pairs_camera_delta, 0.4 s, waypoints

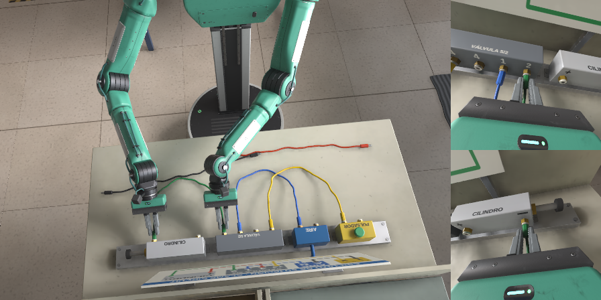R -245 278 1273, 12 98 16, -99 12 0, 12. L -7 257 1272, 10 98 17, -100 10 0, 12. Base. Camera 1326, -4 -42 -91

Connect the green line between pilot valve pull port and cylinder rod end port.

R: position x=+1 y=-2 z=+0 rotation rx=+0.5 ry=-0.2 rz=+0.1 grip=+21 | L: position x=+0 y=-2 z=+0 rotation rx=+0.0 ry=+0.0 rz=+0.0 grip=+21 | base forward=-1 left=+0 turn_left=+0.0
